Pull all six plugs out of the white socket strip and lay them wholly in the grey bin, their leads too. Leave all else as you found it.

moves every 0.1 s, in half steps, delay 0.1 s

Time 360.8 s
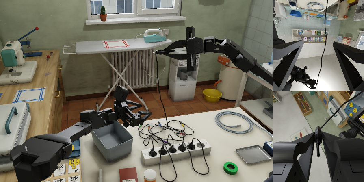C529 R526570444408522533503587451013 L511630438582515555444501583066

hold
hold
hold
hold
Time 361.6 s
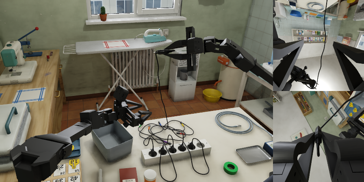C529 R526570444408522533503587451013 L511630438582515555444501583066

L513486518504502498500
L531488543
L556494580504506498500
L580498602504506498491
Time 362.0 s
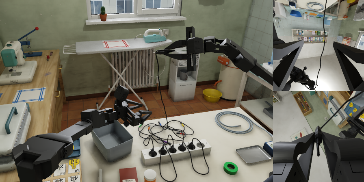C529 R526570444408522533503587451013 L513630442582515555445501583066

L592500605504506498500
L597498596505504498486
L591492573
L576486555506502499460
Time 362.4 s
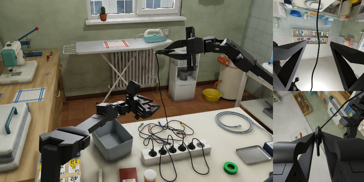C529 R526570444408522533503587451013 L526634458584515552447502585049

L551480534506502499460
L526478519506500499460
hold
L502474504
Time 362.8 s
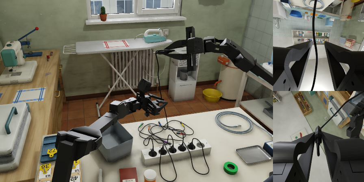C529 R526570444408522533503587451013 L535635464584515552448501585018

hold
hold
hold
hold
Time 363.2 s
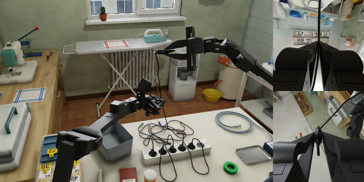C529 R526570444408522533503587451013 L534635464584515552447501585000

hold
R519488502489504509500 L490466498
R532502512474510514500 L477454493504498498500
R557522524449520523500 L456434489504494498500
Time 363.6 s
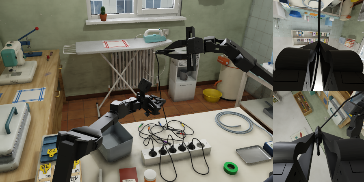C529 R526572444408523533502585448013 L534635464584515552447501585000

R588524539431530532500 L433408484504492500500
R610536549413540540500 L418374480506490499500
R619554553403546542500 L414358476508488498500
R608570549396548543500 L422352474510488498500
